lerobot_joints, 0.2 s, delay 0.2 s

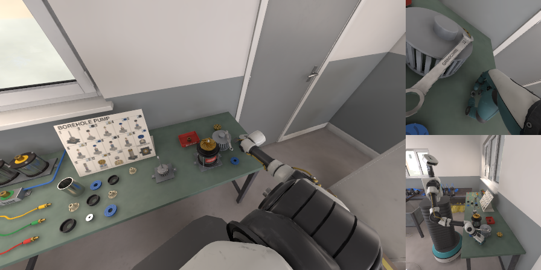R joints -4 47 75 31 -42 30, 392 -602 -1, 0 1 -100, 85 -52 -1, 11, tips 18 28 107, 18 66 107, 6 43 75, -10 40 66, -21 39 60. Torso joints 412. Base. Head -35 45. Camera 60 -53 716, 57 -40 -71, -57 -82 0
{"j1.pos": -4.1, "j2.pos": 46.6, "j3.pos": 75.1, "j4.pos": 30.6, "j5.pos": -41.7, "j6.pos": 30.2, "grip.pos": 12, "thumb_x.pos": 17.6, "thumb_y.pos": 28.4, "thumb_z.pos": 106.7, "index_x.pos": 18.0, "index_y.pos": 65.7, "index_z.pos": 107.3, "middle_x.pos": 6.1, "middle_y.pos": 43.4, "middle_z.pos": 74.6, "ring_x.pos": -9.8, "ring_y.pos": 40.1, "ring_z.pos": 65.9, "little_x.pos": -21.0, "little_y.pos": 39.2, "little_z.pos": 59.9, "t1.pos": 411.6, "forward.pos": 0.0, "left.pos": 0.0, "turn_left.pos": 0.0, "pan.pos": -35.0, "tilt.pos": 45.0}

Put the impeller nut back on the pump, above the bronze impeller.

{"j1.pos": -3.5, "j2.pos": 46.0, "j3.pos": 74.1, "j4.pos": 30.4, "j5.pos": -41.3, "j6.pos": 29.4, "grip.pos": 7, "thumb_x.pos": 17.6, "thumb_y.pos": 33.4, "thumb_z.pos": 106.7, "index_x.pos": 18.0, "index_y.pos": 61.7, "index_z.pos": 108.3, "middle_x.pos": 6.1, "middle_y.pos": 43.5, "middle_z.pos": 74.7, "ring_x.pos": -9.9, "ring_y.pos": 40.1, "ring_z.pos": 65.6, "little_x.pos": -20.7, "little_y.pos": 39.3, "little_z.pos": 60.0, "t1.pos": 411.7, "forward.pos": 0.0, "left.pos": 0.0, "turn_left.pos": 0.0, "pan.pos": -35.0, "tilt.pos": 45.0}
